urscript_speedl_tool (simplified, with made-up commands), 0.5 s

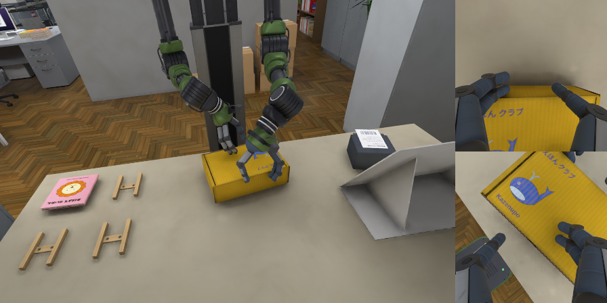R -7 504 708, 39 88 -27, -41 -10 -91, 83, tips 0 -52 146, 12 51 147, -12 47 147. L 55 516 536, -7 94 -34, -96 -16 -25, 66, tips 0 42 141, 12 -41 143, -12 -41 143. Base. Camera 595, -5 61 79, 100 8 0

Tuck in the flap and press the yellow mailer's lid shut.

right: speedl(in_tool([-0.002, -0.001, 0.003, 0.00, 0.00, 0.00]), a=5)
right: rq_move(84)
right: set_thumb([0.000, 0.000, 0.000])
right: set_index([0.000, 0.000, 0.000])
right: set_middle([0.000, 0.012, -0.001])
left: speedl(in_tool([0.000, 0.000, 0.000, 0.00, 0.00, 0.00]), a=5)
left: rq_move(111)
left: set_thumb([0.000, 0.010, 0.006])
left: set_index([0.000, -0.008, 0.004])
left: set_middle([0.000, -0.008, 0.004])
set_base([0.000, 0.000, 0.000])
